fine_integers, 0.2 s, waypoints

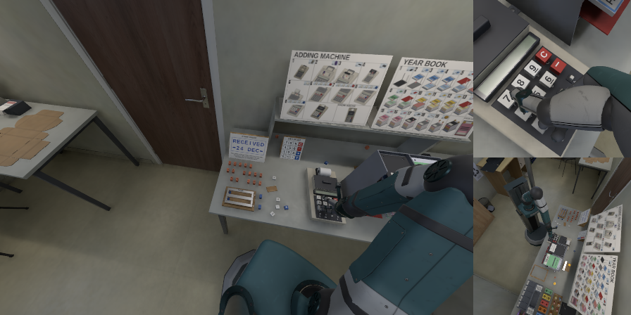R 463 46 72, -5 55 -83, 47 -72 -51, 0, tips 68 48 110, 20 47 121, 5 37 105. Base. Camera -2 219 850, 46 36 -81, 62 -79 0
46282,4557,7202,-24795,-6330,-1254,0,6844,4785,11012,2040,4730,12130,543,3736,10495,0,0,0

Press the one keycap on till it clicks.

46335,4575,5817,-24810,-6233,-1300,0,6859,4790,11017,2049,4742,12151,543,3770,10468,-22,0,-3
